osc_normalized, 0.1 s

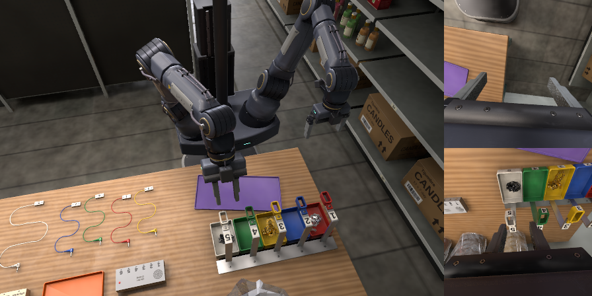R 585 -145 214, 43 -2 -90, 3 100 0, 40. L 388 255 155, 0 0 -100, 0 100 0, 110. Camera 980 -253 937, -61 15 -78, 26 97 -2

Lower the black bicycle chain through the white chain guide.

[-0.088, 0.050, 0.058, 0.006, 0.062, -0.009, 0.27, 0.000, 0.000, 0.000, 0.000, 0.000, 0.000, -1.00]
